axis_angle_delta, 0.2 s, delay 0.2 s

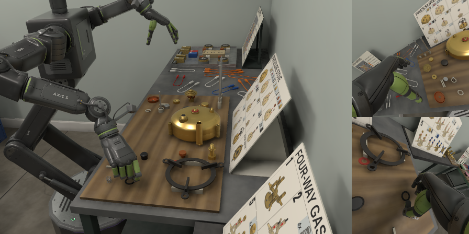R 327 -577 29, 0 0 -100, 62 -78 0, 26, tips 17 18 107, 17 75 108, 6 43 74, -10 40 66, -21 39 59. L 426 2 289, 0 0 -100, -100 0 0, 96, tips 15 12 123, 21 -106 124, 4 -106 125, -13 -107 122, -28 -104 102. Base. Camera 492 -1297 601, -2 89 -46, 100 -1 -5

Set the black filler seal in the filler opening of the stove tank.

right position: 0.1 0.0 -1.0; gripper: 2.6; thumb: 0.0 0.0 0.0; index: 0.0 0.0 0.0; middle: 0.0 0.0 0.0; ring: 0.0 0.0 -0.1; little: 0.0 0.0 0.0
left position: 0.0 0.0 0.0
base: 0.0 0.0 0.0
